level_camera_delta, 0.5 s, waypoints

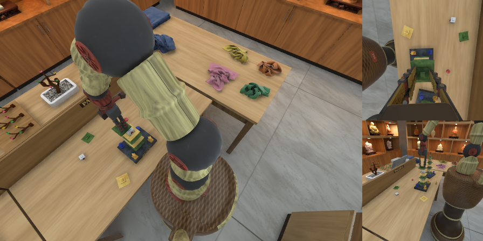R -310 744 399, 0 100 -1, -80 0 60, 37. Base. Camera 1832, 0 87 50, 100 0 0

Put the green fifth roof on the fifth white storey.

R523531516501500499491 B500500500
